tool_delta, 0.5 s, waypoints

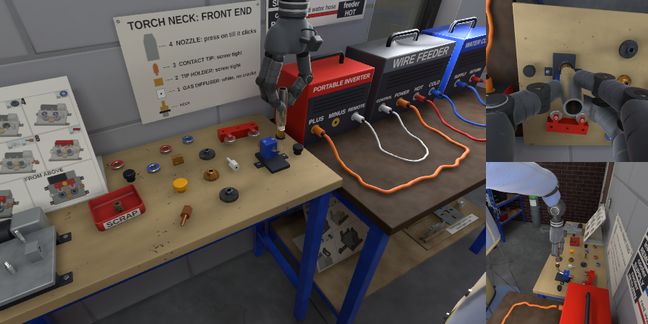R 87 293 627, -5 100 -3, -89 -6 -46, 12, tips 0 -17 176, 15 17 178, -15 18 178. Base. Camera 1320, -2 60 80, 100 3 0

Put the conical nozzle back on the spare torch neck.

R500498531500500500488t500525488i500481492m500479491 B500500500
